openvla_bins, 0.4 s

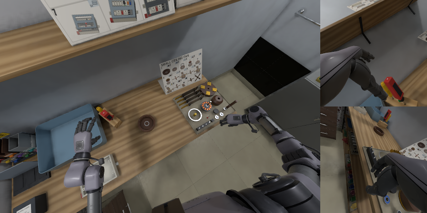R 519 146 845, 0 44 90, -98 -19 9, 43, tips 15 18 124, 23 76 125, 5 75 125, -11 40 66, -27 38 59. L -355 121 588, -10 -35 93, 10 93 36, 96, tips 15 12 123, 26 -105 124, 5 -106 125, -16 -106 122, -40 -102 103. Base. Head -18 66. Camera 915, 0 -41 -91

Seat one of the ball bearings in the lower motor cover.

128 128 128 128 128 128 113 128 128 128 128 128 128 128 128 128 128 128 128 128 128 128 128 128 128 128 128 128 255 128 128 128 128 128 128 128 128 128 128 128 128 128 128 128 126 122 133 128 128
